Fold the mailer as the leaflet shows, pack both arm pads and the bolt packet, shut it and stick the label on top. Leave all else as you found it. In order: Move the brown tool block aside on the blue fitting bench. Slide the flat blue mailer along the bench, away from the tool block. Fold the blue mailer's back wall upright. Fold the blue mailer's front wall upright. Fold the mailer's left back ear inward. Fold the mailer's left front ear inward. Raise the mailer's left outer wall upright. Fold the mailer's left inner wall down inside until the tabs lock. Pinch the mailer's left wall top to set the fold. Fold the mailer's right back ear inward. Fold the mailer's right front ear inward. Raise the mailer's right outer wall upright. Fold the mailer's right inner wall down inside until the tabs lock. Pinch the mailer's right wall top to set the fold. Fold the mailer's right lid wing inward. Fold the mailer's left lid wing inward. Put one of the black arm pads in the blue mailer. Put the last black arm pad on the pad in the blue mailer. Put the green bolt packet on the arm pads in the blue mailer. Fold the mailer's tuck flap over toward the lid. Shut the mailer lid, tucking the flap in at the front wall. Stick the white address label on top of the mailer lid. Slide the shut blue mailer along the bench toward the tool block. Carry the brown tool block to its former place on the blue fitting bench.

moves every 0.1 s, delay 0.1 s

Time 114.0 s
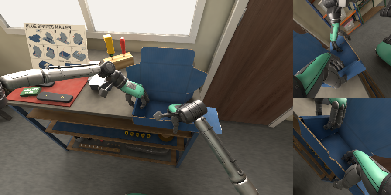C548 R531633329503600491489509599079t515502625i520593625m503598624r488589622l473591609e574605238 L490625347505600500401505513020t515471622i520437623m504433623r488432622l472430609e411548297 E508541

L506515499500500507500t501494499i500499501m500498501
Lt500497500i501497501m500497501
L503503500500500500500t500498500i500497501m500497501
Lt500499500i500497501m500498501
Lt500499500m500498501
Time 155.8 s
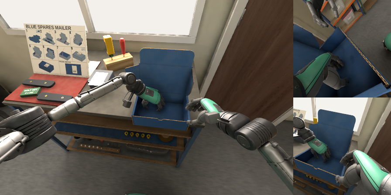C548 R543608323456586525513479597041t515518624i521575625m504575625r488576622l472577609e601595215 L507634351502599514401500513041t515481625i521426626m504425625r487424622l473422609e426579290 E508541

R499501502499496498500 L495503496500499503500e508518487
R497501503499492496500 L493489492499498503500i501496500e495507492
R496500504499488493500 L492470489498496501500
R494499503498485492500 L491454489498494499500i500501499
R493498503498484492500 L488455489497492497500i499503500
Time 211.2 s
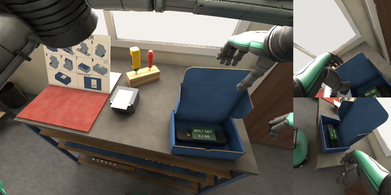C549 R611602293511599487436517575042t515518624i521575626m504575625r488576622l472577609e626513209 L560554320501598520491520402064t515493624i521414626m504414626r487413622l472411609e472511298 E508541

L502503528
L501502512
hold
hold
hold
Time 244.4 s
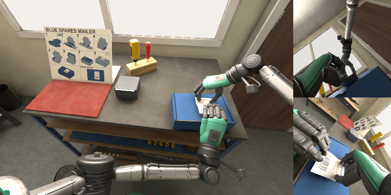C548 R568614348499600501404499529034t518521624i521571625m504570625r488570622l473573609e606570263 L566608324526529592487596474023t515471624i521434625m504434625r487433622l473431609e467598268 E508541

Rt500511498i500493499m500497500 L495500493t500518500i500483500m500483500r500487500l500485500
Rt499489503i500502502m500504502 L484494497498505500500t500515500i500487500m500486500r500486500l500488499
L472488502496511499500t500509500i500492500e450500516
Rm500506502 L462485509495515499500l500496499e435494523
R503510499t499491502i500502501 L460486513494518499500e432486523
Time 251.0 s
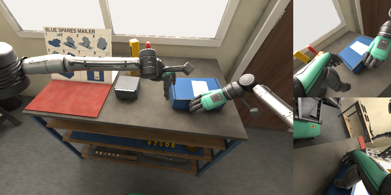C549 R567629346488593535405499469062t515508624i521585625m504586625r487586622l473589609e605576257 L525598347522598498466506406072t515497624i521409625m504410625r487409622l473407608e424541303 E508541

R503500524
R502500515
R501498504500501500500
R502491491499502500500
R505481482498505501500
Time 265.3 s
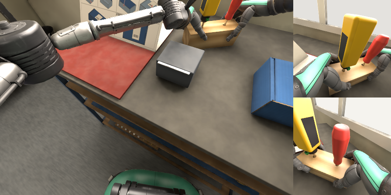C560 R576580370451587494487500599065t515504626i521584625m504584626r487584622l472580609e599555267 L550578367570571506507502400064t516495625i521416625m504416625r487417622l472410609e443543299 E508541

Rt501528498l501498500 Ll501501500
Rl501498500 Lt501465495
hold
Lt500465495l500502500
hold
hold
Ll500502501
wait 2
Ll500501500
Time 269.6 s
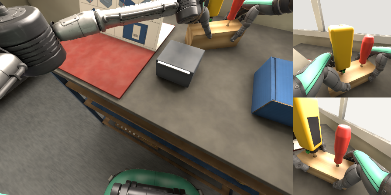C560 R579579368456590500486494599069t515500625i520584625m504583625r487583622l472579609e603556262 L553573365560579513506511401066t514498624i521420626m503414625r487416622l473412610e447538300 E508541

Rt500495500i500507500m500507500r500507500l500507500 Lt500504500i500493500m500494500r500492500l500495498
Rt500489498i500515500m500516500r500514500l500515497 Lt501510500i500484500m500490500r500487500l500492497
Rt501488497i500513500r500513500l500518495 Lt501511499m501489500r500488500l500491497
Rr500510500 Lt501505500i500489500r500492500l500493497
Rt500498500 L500499499t501499500l499494497
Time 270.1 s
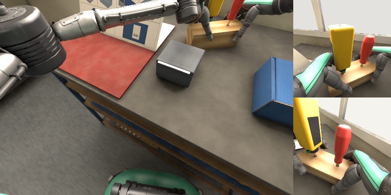C560 R579579368456590499486494599096t515488623i520599625m504599626r487598622l472597606e603556262 L553573365560579513506511401091t514508624i521403626m504402626r487402622l473405607e447538300 E508541

Rt500503501
Rt500505502
Rt500505502i501501500
Rt500505501
hold
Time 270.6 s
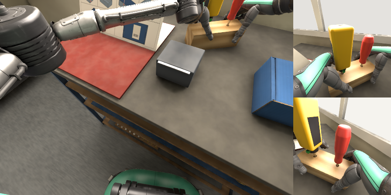C560 R579579368456590499486494599094t516491624i521600625m504600625r487600622l472600605e603556262 L553573365560579513506511401091t515506625i521400626m504400626r487400622l473403606e447538300 E508541

L500500500
R500501500 L499503500498500498500
R500502501498501501500 L498507501496499496500e497502499
R500503501 L497509502495499495500
R499502501498500501500 L497509502495500495500
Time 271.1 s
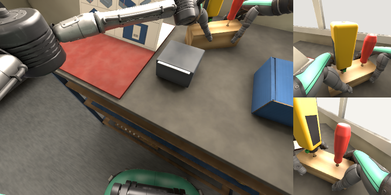C560 R579580368455589498487495599091t516494624i521600625m504600625r487600622l472600605e603556263 L553575365563577510507508401091t515506624i521400626m504400626r487400622l473403606e447539300 E508541

R499504500498500501500t499500500 L497510501495500495500
R499503501497501501500 L497509501496499495500
R500503501497501501500 L497509501495499495500
R500503502 L498508501495500496500
R500503501499500500500 L498505502497500497500i500500499
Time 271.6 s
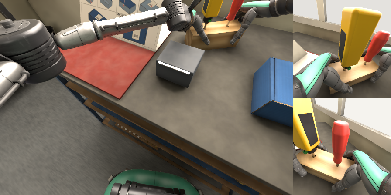C560 R579581369454588495488499599093t515492624i521600625m504600625r487600622l472600605e601555265 L552580366570572504508498400092t516507624i521400626m504400626r487400622l473403606e445543299 E508541

Lt499499500
R500501501t499502501
Rt499503501 Lt498498501
Lt498497501
Lt498497501
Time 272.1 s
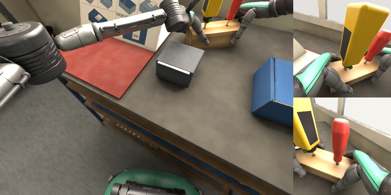C560 R579582369454588495488500599093t515492624i521600625m504600625r487600622l472600605e601555265 L552581366571571503508496400094t516509624i521400625m504400626r487400622l473403606e444544299 E508541

L500501501t498496501
Rt501500500i500496500m500496500r500497500l500497501 Lt499498501i500505501m500503500r500503500l500504502
Rt500499500i500495500m500495500r500496500l500496502 Lt499499500i500506500m500504499r500504500l500505502
Ri500495500m500495500r500496500l500498501 Lt500499500i500506500m500504500l500505502
Ri500495500m500495500r500496500 Li500504500m500505500r500504500l500504501
Rt500501500i500495500m500495500r500496500l501497501 Li500505500m500505500r500504500l500507501
Ri500495500m500495500r500496500l501496502 Li500505500m500505500r500504500l500507501
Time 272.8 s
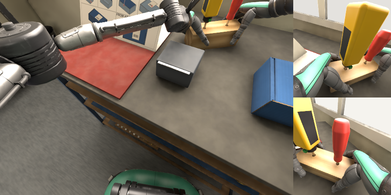C560 R579582369454588495488500599088t515491624i521594625m504594625r487596622l472597606e601555265 L552581366571571503508496400088t516509624i521407625m504405625r487404622l473409608e444544299 E508541

Ri500495500m500495500r500496500l500495502 Li500505500m500505500r500504500l499506500
Ri500495500m500495500r500496500l500495501 Li500505500m500505500r500504500l499505500
Ri500495500m500495500r500496500l500496501 Li500505500m500505500r500504500l500504500
Ri500495500m500495500r500496500l500494500 Li500505500m500505500r500504500l500499500
Ri500495500m500495500r500495500l500494500 Li500501500m500505500r500504500
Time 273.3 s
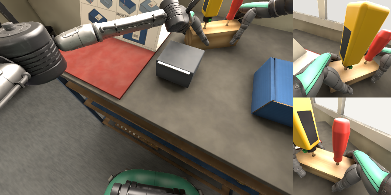C560 R579582369454588494488500599079t515492624i521586625m504586625r487589622l473588609e601555265 L552581366571571503508496400080t516509624i521414625m504413625r487411622l472418609e444544299 E508541

Rt500505501i500499500m500499500r500493500 Lm500505500r500504500
Rt500519503i500493500m500497499r500493500 Lt499487503i500505500m500502500r500507500l500501500
Rt501532502i499486499m500494499r500497500 Lt500474503i500512499m500504499l500502500
Rt501535501i499482498m500490498r500495499 Lt500462501i500518498m500508498r500504499l500503500
Rt500528500i499480498m500489498r501494499 Li500520498m500511498r501505499l500504501
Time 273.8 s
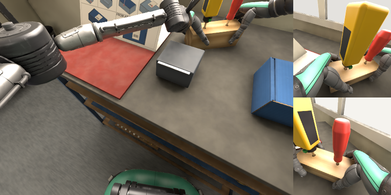C560 R579582369454588495488499599068t515501626i521584625m504585625r487585622l473582609e601555265 L552581366571571504508496400075t517505625i521415625m504415626r487416622l472417609e444544299 E508541

Rt500526499i500479497m500487498l500498500 Lt498472500r501506499
Lt497475500
Rt499525499 Ll501503500
Lt496475499
hold
hold
hold
Rt498525499r500493500
Lt495476500l501504501
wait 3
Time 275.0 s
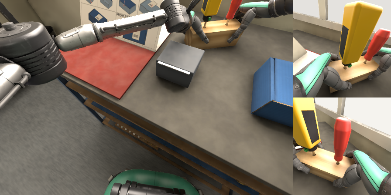C560 R578582369454589495488499599065t516505626i521584625m504584625r487585622l473581609e601555265 L552581366570571505509497400066t517496626i521415625m504415625r488415622l472416609e444544299 E508541

Rt497525499m501488498 Ll501503500
hold
R500498500 L500499500
R500492500 L500493500
R500486500 L500487500
R500481500 L500482499
R500479499t496526499r501493499 L500479498
R499479498 L499477498t497476499i500521497r500506500l501504501e498488502
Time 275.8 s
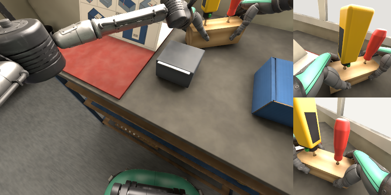C560 R578578369454589494489500599065t516503626i521583625m504583626r487583622l473581609e601553265 L551577366570571504509496401065t515495626i521415625m504416625r488416622l473417609e444542299 E508541

R500481499 L499481498e498489502
R500488499 L499488499500502500500
Ll500502500
L499497498
hold
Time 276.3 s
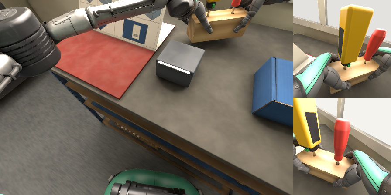C560 R578572369454589494489500599065t515503626i521583625m504583626r487583622l473581609e601551266 L551571366570571504509497400065t515496626i520416625m504416625r487417622l472418609e444538299 E508541

R500494498501499501500 L499494497
R500484495503499501500 L499484494502501500500
R500473491505499502500 L499472490504501501500m501510498l501503500
R499467487506500502500 L498465486505502501500
R497467482506500502500 L495466482505502501500e489484500
R492471475505502502500t495526499 L490470477504504501500e482485499
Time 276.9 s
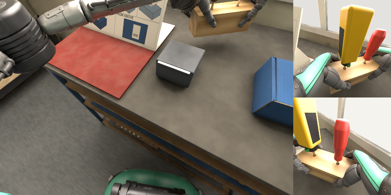C560 R578563366452588499489495599065t515503626i521583625m504583626r488582622l473581609e605551263 L551562363570571507509501400065t515496626i520416625m504416625r487417622l472418609e442535300 E508541

R486476467504504501500 L485475471503506501500e474489497
R480484460502505501500 L478484467501508501500e467495495
R476490457501507501500 L474490466500510500500t498476500l500503501e463498492
R474494459500509501500 L473494471500512500500e462499490
R474495463500510501500 L473495477499513500500e464499488
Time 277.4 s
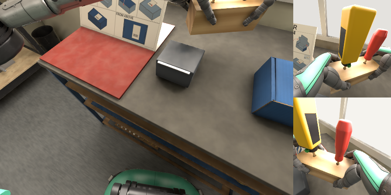C560 R570554350452587508498490599065t515502626i521582625m504582626r488582622l473581609e615553249 L543553349569572505500507400065t515496626i520416625m504416625r487417622l472418609e428531298 E508541

R475497469500511501500 L475497483499513500500e469499488
R476497474500511500500 L477497488499513500500e473499488
R478498477500510500500 L478498491499513500500e476499489
R481497482501508501500 L481498494499512500500e481499491
R489498489 L489498496e490499495
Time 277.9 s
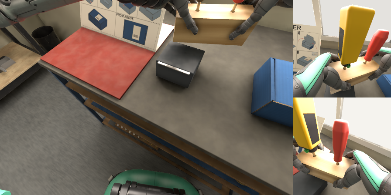C560 R558553336454587518519490598065t514502626i521582625m504582626r488582622l472581609e620553241 L531552340569572491480507402065t515496626i520416625m504416625r487417622l472418610e413531292 E508541

R497497496500501500500 L496497499t499476500r500506499l500502500e497499498
R501497498500499500500 Le500499500
hold
hold
B498500499
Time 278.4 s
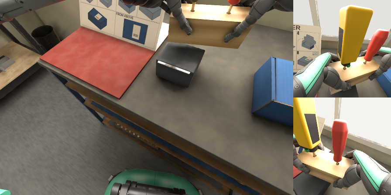C560 R555553333455587520524490597065t515502626i521582625m504582626r488582622l472581609e620553240 L529552339568572487474507404065t515497626i520416625m504417625r487418622l472418609e410531291 E508541

B491503490
B478506476
L499496497500501500500 B464511461
Rt496526499l500499500 B452514450
B444518441
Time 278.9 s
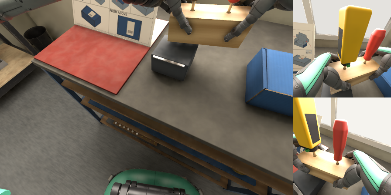C561 R555553333455587519524491597065t515502626i521582625m504582626r488582622l472581609e620553239 L529552339568572486474506404065t515497626i520416625m504417625r487418622l472418609e410530289 E508541

B439519436
R499498499 B439520435
Lt500476500l501503500 B443518439
B451516446
B460512457
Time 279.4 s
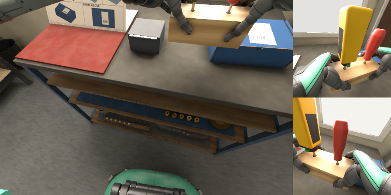C560 R555553333455587520524490597065t515502626i521582625m504582625r488582622l472580609e620553241 L529551339568572487474507404065t515497626i521416625m504417625r487418622l472419609e410531291 E508541

B473508470
B487504485
R500499502501498500500
hold
R500499500
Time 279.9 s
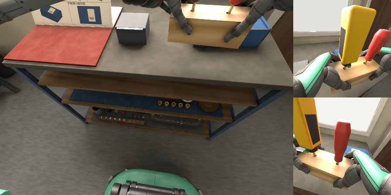C560 R555553333455587520523489597065t515502626i521582625m504582625r488582622l472580609e620553241 L529551339568572487474507404065t515497626i521416625m504417625r487418622l472419609e411531291 E508541

L499496497
hold
hold
hold
hold
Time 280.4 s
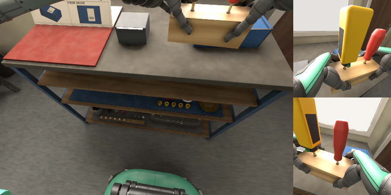C560 R555553333455587520523489597065t515502626i521582625m504582625r488581622l472580609e620553240 L529551339568572487474507404065t515497626i521416625m504417625r487418622l472419609e410531291 E508541

hold
hold
R500509497 L499509498
R499521497 L498521497
R499529496 L498530497
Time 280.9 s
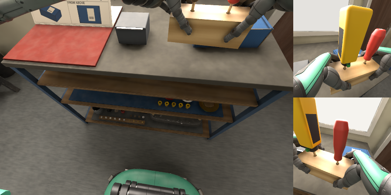C560 R555554333455587520523489597065t515502626i521582625m504582625r488581622l472580609e620554240 L529553339568572487474507404065t516497626i521416625m504417625r487418622l472419609e410531290 E508541

R499530496 L499530497
R500531496 L499531497
R499530497500499500500 L499529498e499511498
R499527498 L499527499e500509499
R499525498 L499525499e501509499
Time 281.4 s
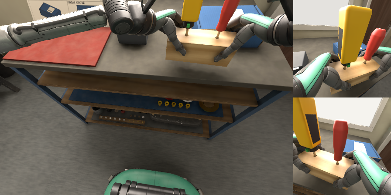C560 R555571332455587520523490597065t515502626i520582625m504582625r488581622l472580609e621558233 L528569338568572486474507404065t515497626i521416625m504417625r487418622l472419609e409539289 E508541

R500519498 L499518499e501508499
R500512498 L499511499e501505499
R500507498 L499507499e501503500
R500506498 L499506499e501502500
L499503499e501501501
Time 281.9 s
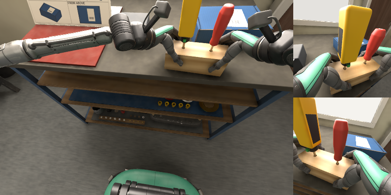C560 R555581332455587520523490597065t515502626i520582625m504582625r488581622l472580609e621560231 L528579338568572486474507404065t516497626i521417625m504417625r487418622l472419609e410544289 E508541

R500500499 Le501500501
hold
hold
Rt496519500i501486499m500493499r499496500l501500500 L500502499499500500500t500482501i499514499m500506500r501504500l499501500
R500498499t499506501i500495500m500498500r500499500 L500500499t500494501i500505500m500502500r500501500l500501500
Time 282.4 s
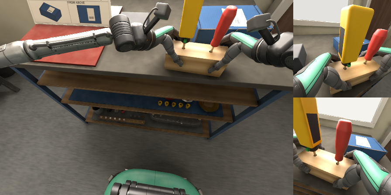C560 R555581332455587520523489597065t515502626i521582625m504582625r488581622l472580609e621560231 L528580338568572487474508404065t516497626i521417625m505417625r487418622l473419609e410544289 E508541

Rt500499500i500501500m500501500r500501500l500501500 Lt500501500i500499500m500499500r500499500l500499500
R500498500500500500500t500499500i500501500m500501500r501501500l500501500 Lt500501500i500499500r500499500l500499500
Rt500499500i500501500m500502500r500502500l500502500 Lt500501501i500498500m500498500r500498500l500499500
Rt500498501i500502500m500502500r500502500l500503500 Lt500501501i500498500m500498500r500498500l500498500
Rt500494500i500507500m500507500r500507500l500507500 L500500500t499504500i500493500m500493500r500493500l500492500
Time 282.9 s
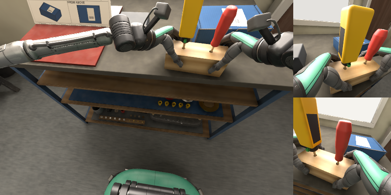C560 R555581332455587521523489597070t515500625i521585625m504584626r488583622l472581609e621560231 L528579338568572487474507404072t516501626i521414625m504415625r487416622l473417609e410544289 E508541

R500500500t500490498i500519499m500517500r500515500l500512498 Lt499506498i500482499m500483499r500485500l500487497
Rt500490497i500513500l500514496 Lt499508497i500485499l500486495
R501499500t500491497i500506500m500510499r500511499 L499499501t499507498i500493500m500491500r500489500l500489494
R504491498t500496499i500501500r500506500l500506497 L493492501t499504498l499492496
R509481496t500501500l500504498 L486484502t500501500l499497498
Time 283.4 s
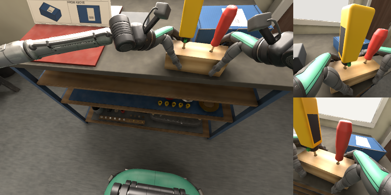C560 R555581332455587520523489597096t515487623i521601625m504601626r487599622l472597606e621560230 L528580338568572486474507404096t515512623i521396625m504398625r487400622l473401605e410544289 E508541

R511476494l500502499 L482479503t500498501
R512476494t500503501l500502499 L481480503t500497501e486484493
R513476494t500503501 L480479503t500496502
R516475492t500503501 L479478500
R520476487l500499501 L475477494
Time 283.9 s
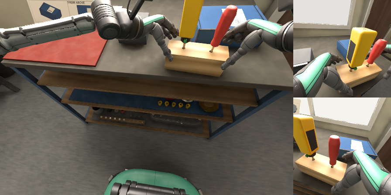C560 R560570329455587520523489597096t515489623i521602625m504602625r487603622l472601604e624554228 L520571339568572486474507404096t515510624i521400626m504398625r487397622l473402605e403537286 E508541

R525477483 L472477487
R529478478l500500501 L469477481
R531479476 L468476478
R531480475499499500500e500428455 L468477476
R531480475e491432456 L469478476
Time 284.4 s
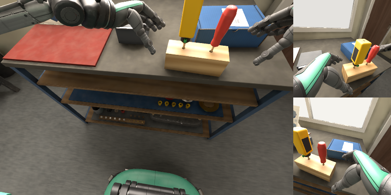C560 R573558320455587521523489597096t515491624i521602625m504602625r487603622l472600605e629533212 L505559333568572487474507404095t515509624i521400626m504398625r487397622l473402605e391533274 E508541

R529481478 L472481479
R523486482500501500500l500502499 L478485483
R514492490 L488491491
L496497497
hold
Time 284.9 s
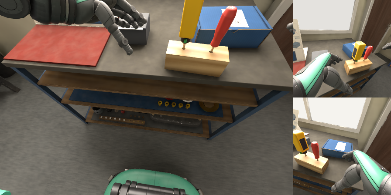C560 R586550311455587521523489597096t515491624i521602625m504602625r487603622l472601604e625510195 L493551324568572487474507404095t515509624i521400626m504398625r487397622l473402605e382530261 E508541

hold
hold
hold
hold
hold
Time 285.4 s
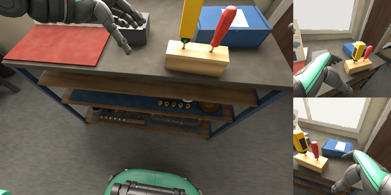C560 R586550310455587520523489597096t515491624i521602625m504602625r487603622l472602604e625510195 L492551323568572486474507404095t515509624i521400626m504398625r487397622l473402605e382530261 E508541

hold
hold
hold
hold
hold
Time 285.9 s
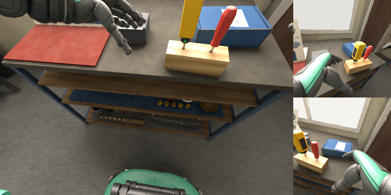C560 R586551310455587520523489597096t515491624i521602625m504602625r487603622l472602604e625510195 L492551323568572486474507404095t515509624i521400626m504398625r487397622l473402605e382530261 E508541

hold
hold
hold
hold
hold
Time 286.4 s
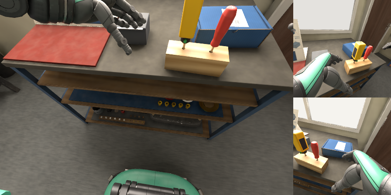C560 R586551310455587520523489597096t515491624i521602625m504602625r487603622l472602604e625510195 L492551323568572486474507404095t515509624i521400626m504398625r487397622l473402605e382530261 E508541

done
